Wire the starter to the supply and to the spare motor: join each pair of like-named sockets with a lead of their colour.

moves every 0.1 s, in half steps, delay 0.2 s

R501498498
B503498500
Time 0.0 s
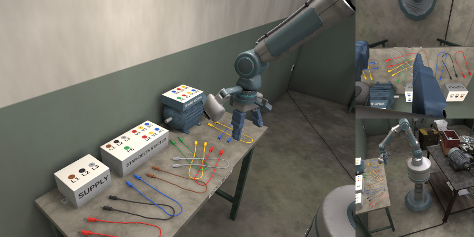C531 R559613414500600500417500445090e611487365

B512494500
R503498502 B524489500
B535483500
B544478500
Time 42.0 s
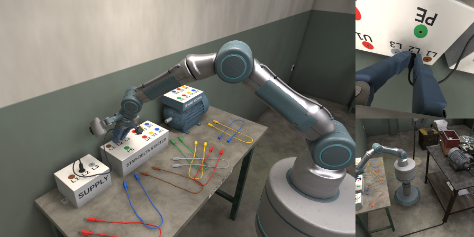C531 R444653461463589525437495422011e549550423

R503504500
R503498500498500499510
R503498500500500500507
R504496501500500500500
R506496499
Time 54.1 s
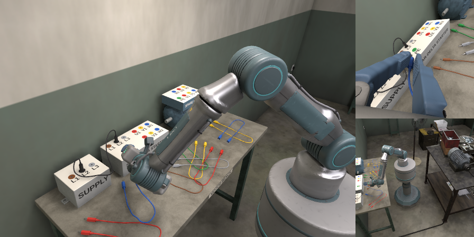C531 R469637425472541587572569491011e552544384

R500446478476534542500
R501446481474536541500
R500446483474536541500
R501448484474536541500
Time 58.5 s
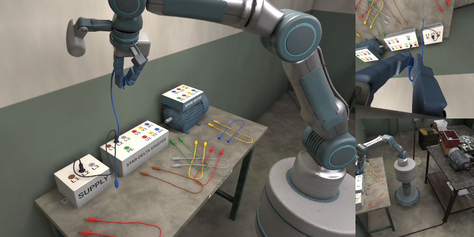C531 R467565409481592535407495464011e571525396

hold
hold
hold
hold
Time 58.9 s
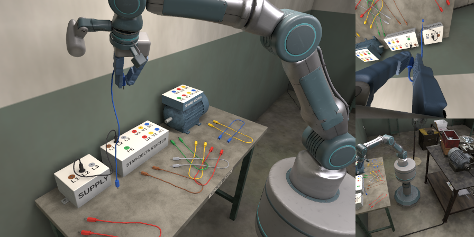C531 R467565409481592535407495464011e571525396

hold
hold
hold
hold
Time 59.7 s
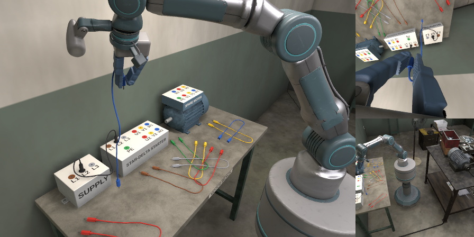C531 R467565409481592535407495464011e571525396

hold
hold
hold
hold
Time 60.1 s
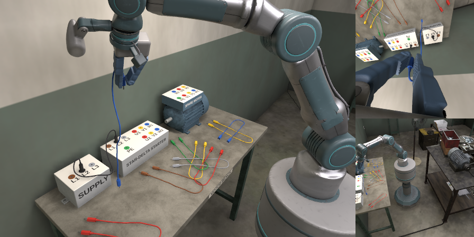C531 R467565409481592535407495464011e571525396

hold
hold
R537480528
R569466558
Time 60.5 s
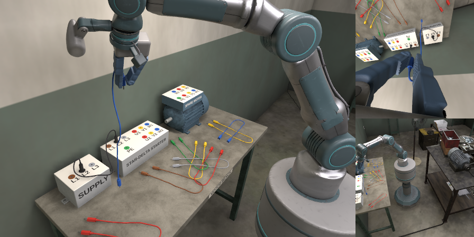C531 R467565409481592535407495464011e571525396

R590470574
R587490571
R581502569
R580500568
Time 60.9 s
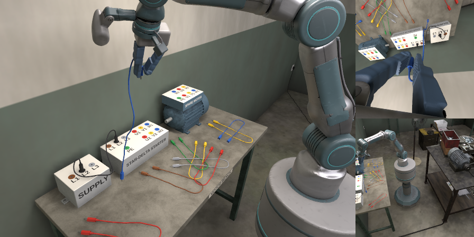C531 R481561421481592534407494464011e584517400

R584496568
R586494569
R585496571
R583496570
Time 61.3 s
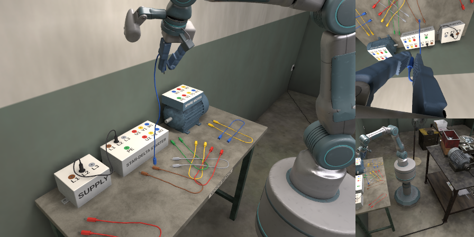C531 R498562436481592534407494464011e602510404

R583496570
R584496568
R584496568
R583496570
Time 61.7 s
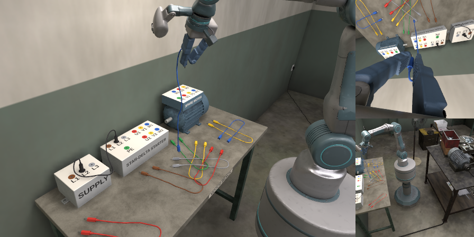C531 R515562451481592534407494464011e617507405

R583496570
R583496570
R583496570
R583496570
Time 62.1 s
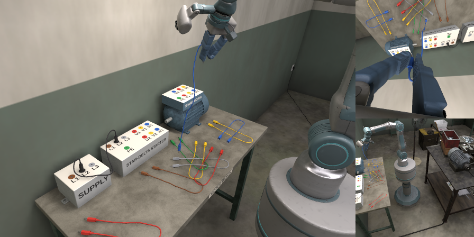C531 R533562466481592534407494464011e629506402

R583496570
R583498570
R583498570
R583502570
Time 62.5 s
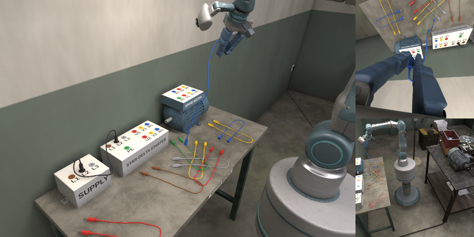C531 R550562481481592534407494463011e634506398

R583534570
R581564569
R573552563
R557522547
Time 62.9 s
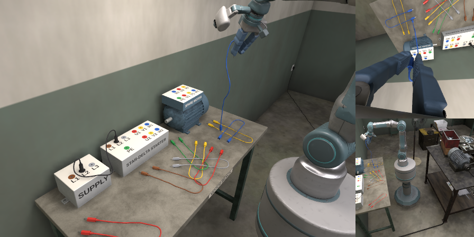C531 R568567495480592534407494463011e634506396

R525520510
R491538472501502498500
R467560443
R454576429
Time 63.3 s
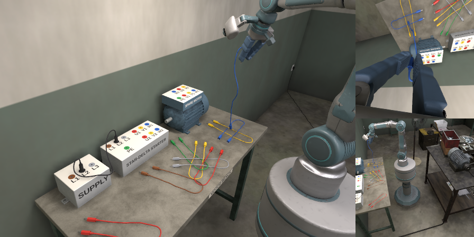C531 R577575502481592534407494464011e632506397

R448584427
R444584430
R440582432
R435582435
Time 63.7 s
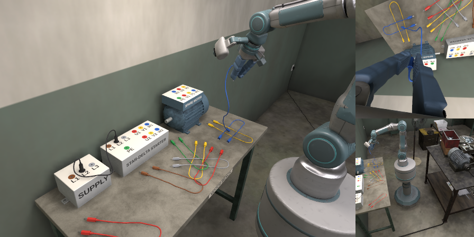C531 R567591488482592535407495465011e635506395

R427580444
R418578453
R410574462
R403568471
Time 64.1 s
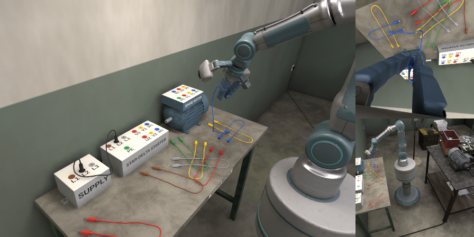C531 R552609476482592535407496465011e631506401

R395560486
R392552498
R389544513
R388538524
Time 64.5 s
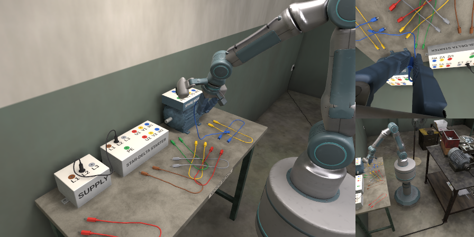C531 R531623472483592535407496465011e613508411

R388534534
R389532540
R394534548
R402538549
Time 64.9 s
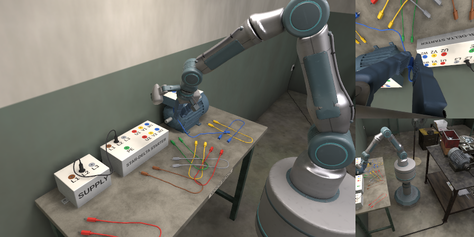C531 R507632477483592534407496464011e590516421

R428546540
R455550527
R480540515
R495524507
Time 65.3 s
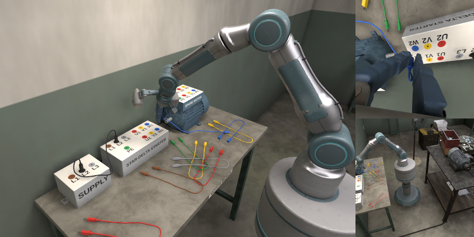C531 R488642486483592534407496464011e573528429

R500508503
hold
hold
hold
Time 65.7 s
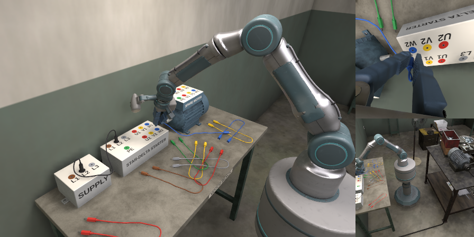C531 R486647487482592535407495464011e568532431

hold
R503506500
R501514498501500498500
R501514498
R501510498
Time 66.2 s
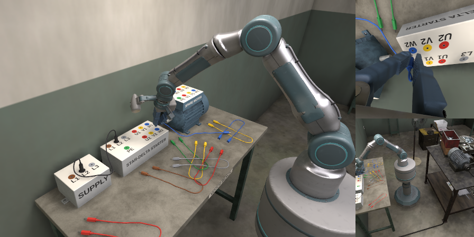C531 R486648487482592535407495464011e568533431

R504506498
R503506500
R503508500
R503510500
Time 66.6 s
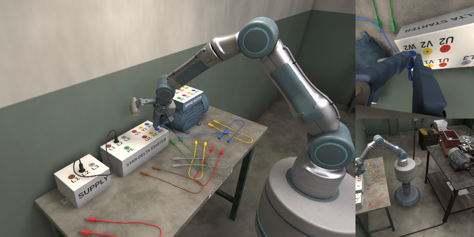C531 R486651487483592535407496464011e566534432

R503512500498500499500
R503514500494500498500
R503520500
R503520500
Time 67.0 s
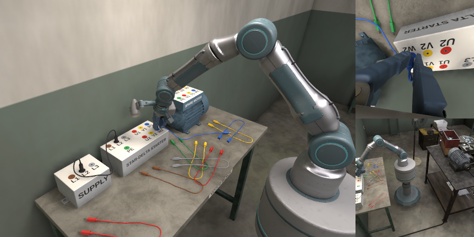C531 R486653487483592535407496464011e565535432

R504526498
R505532496
hold
hold
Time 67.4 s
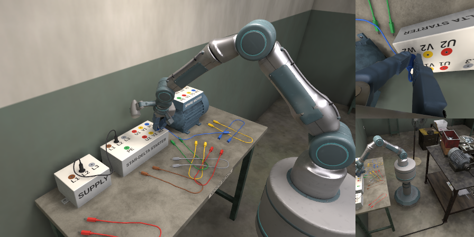C531 R486654487483592534407496464011e564536433

R504512501
R503504502
R503500502
R503496502
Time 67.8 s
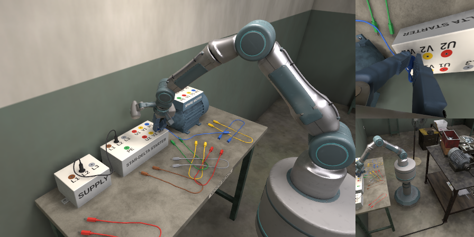C531 R486655487483593534407495464011e564537433

hold
hold
R503496500
hold
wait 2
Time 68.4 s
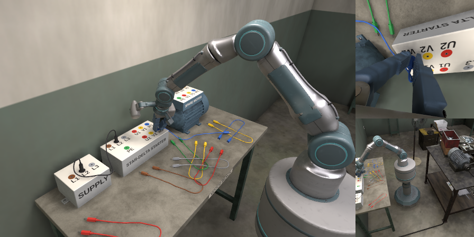C531 R486655487483593533407496465011e565536433

hold
hold
hold
hold
R503496500500500500510
R503496500500500500508
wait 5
R503492500
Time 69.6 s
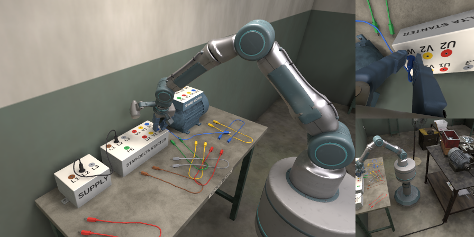C531 R486655487483593533407496464019e565536433

R503484500
R503468495
R506456492
R508440489
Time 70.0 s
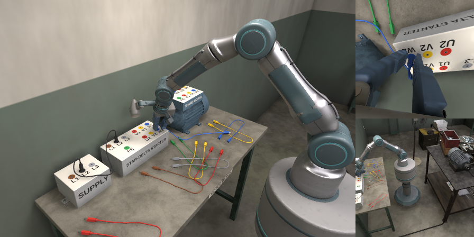C531 R486653487483593533407496465019e565536433

R511432488
R525434493501498498500
R544444504501494496500
R578456520501486488500
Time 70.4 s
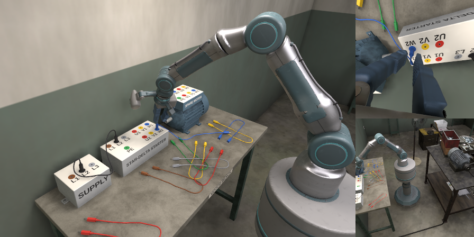C531 R487640484483593533407496464019e570530430

R606468533499474480508
R617480538497468473500
R613490537495464472500
R605500534492462473500
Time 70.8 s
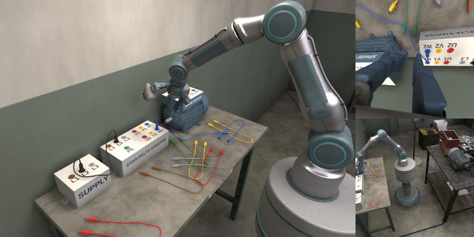C531 R505632489488594531413505451019e581522429

R601502534491462474500
R598506534487462476500
R594508533486462478500
R590512531485462480500
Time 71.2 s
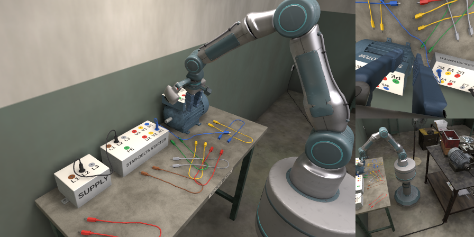C531 R527632496499597523432516428027e590519432

R590514528483462483500
R590516528481464485500
R589520530481464489500
R589528530479464492500
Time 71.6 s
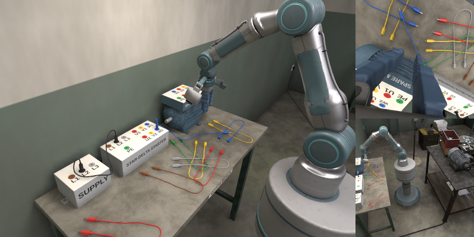C531 R546636503506599511457513411027e596519437

R589534530476464493500
R587544529475464494500
R584558527472464498500
R576578521468464500500
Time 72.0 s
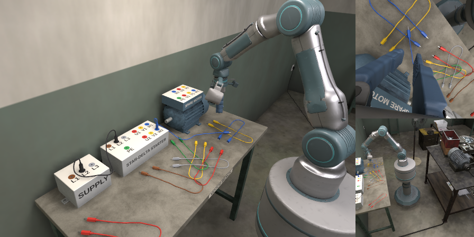C531 R565642509510599496483498401027e600521446

R562592516469464503500
R538590509474474502500
R519574501484484501500
R505548496493492500500
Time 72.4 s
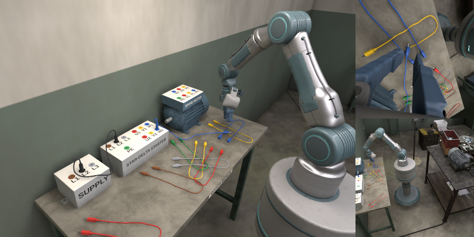C531 R580660514512596476509475404027e601532463

R501526496
hold
hold
hold
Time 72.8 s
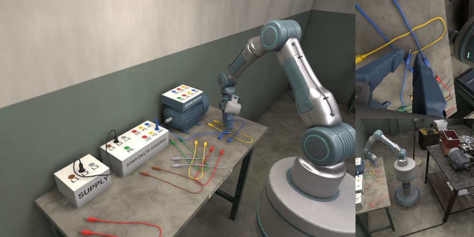C531 R581670513513595471514469406027e599540472

hold
hold
R501498498
hold
R500498497
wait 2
R500500497500500500495
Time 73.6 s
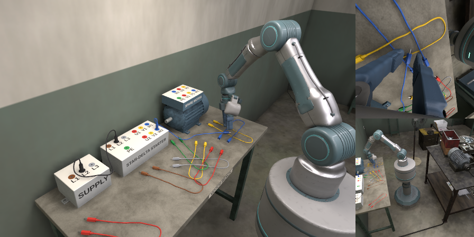C531 R581670514513595471514470406027e599540472

R496510495500498500500
R493520493500494500500
R494524491
R498524496500498500491
R500520500
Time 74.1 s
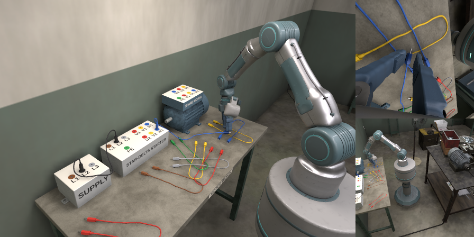C531 R580672513514595472515470406022e598542472

R500516503
hold
hold
R502498501503492492500
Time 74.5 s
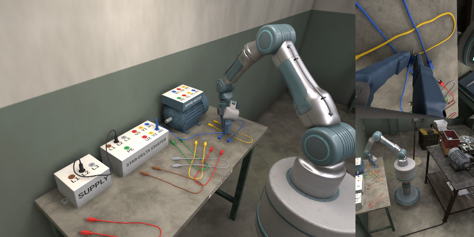C531 R579677513514595472516469406012e597545474

R502498504504482483500
R502496504507474476500
R503494507511468471500
R501494508513464468500
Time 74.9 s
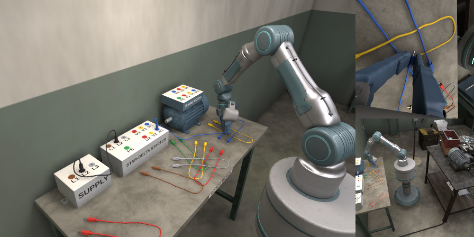C531 R580677514521594474520470407012e594545474

R501494508516462467500
R501494508517462468500
R501494508519464469500
R500494507522464472500
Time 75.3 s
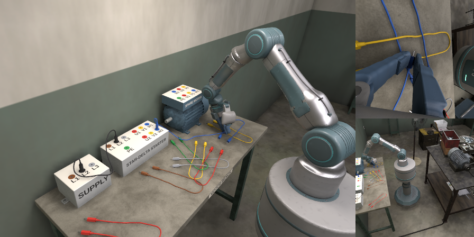C531 R580676516546588490537471412012e585547470

R499494509525464474500
R498494506527464475500
R498496506529466476500
R498496506531466480500
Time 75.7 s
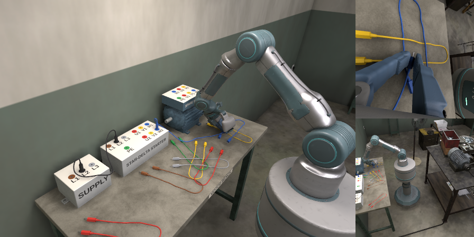C531 R580675518563576518554475420012e576549465

R497496508533468484500
R498494506535470488500
R498496506535474492500
R498496503531478497500
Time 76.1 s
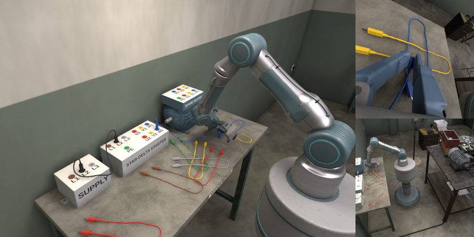C531 R579675520564558549569482430013e568552460

R499496502524484500500
R500498500517490500500
R502498501510494500500
R502500501
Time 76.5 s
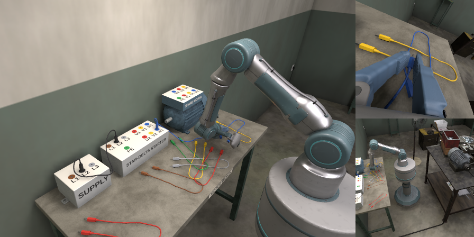C531 R578674521556543571580495440013e562556458

R503504500
R503504500500500500500
hold
hold
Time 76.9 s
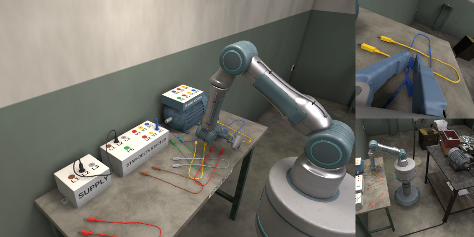C531 R578674521554539574581497442013e561558458

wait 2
R503502500
R503500500499500502494
R503500500499500502494
R503500500500500500494
hold
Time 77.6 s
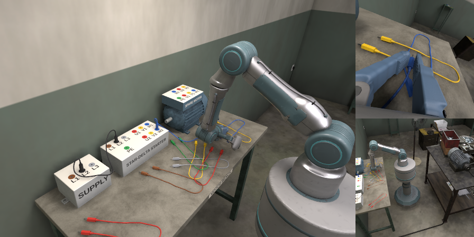C531 R578674521554539575582497442013e561558458

hold
hold
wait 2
R503496500
R503472500498502503500
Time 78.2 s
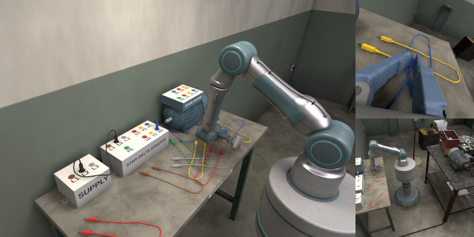C531 R578674521554538575582497442011e561558458

R501444498497506508500
R498414499495516521500
R493400500495526535500
R487402501494532544500
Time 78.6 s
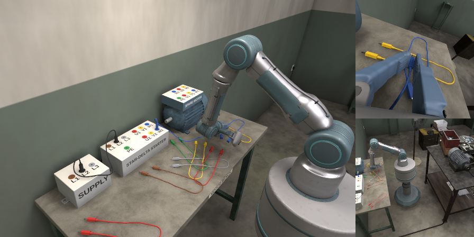C531 R578667520555542573580500440011e564552456

R479412502494534544500
R471422504494534544500
R465428505494534544500
R459436506492534546500
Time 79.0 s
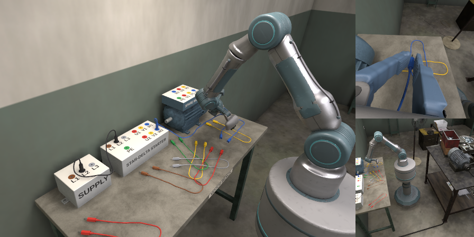C531 R574647521554562557560519423011e579532447

R454440507492532546500
R450446509494532544500
R444452510494532544500
R442458510492532546500
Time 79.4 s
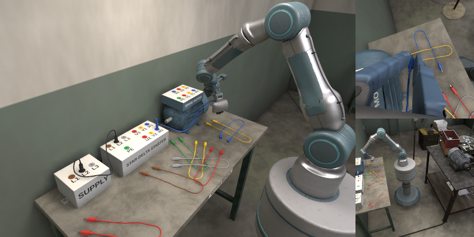C531 R565634522542581542531531410011e589524443

R439462511492532546500
R436464511494532544500
R430468512494532544500
R426472515492532546500
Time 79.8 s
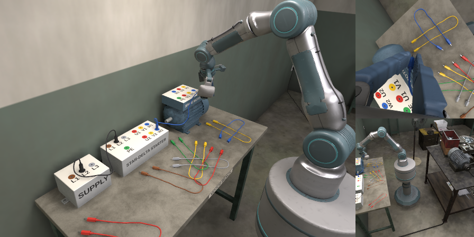C531 R551625525522593529497530405011e593522443

R425474516492532546500
R420476517492532546500
R414480518494534547500
R407484521494534547500
